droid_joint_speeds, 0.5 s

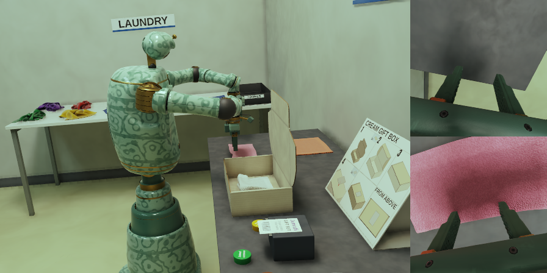R joints 86 10 -96 94 110 -100 116, 423 10 44, -1 -1 -100, -2 -100 1, 62. L joints 96 57 -96 109 119 -101 -7, 455 280 113, -1 -1 -100, -100 1 1, 50. Torso joints 338. Base. Camera 269 -1857 638, 1 96 -27, 100 -3 -8

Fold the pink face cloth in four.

[-0.06, -0.01, -0.02, -0.03, -0.07, 0.04, -0.02, 0.43, 0.00, 0.00, 0.00, 0.00, 0.00, 0.00, 0.00, 0.54, 0.000, 0.000, 0.000, 0.000]
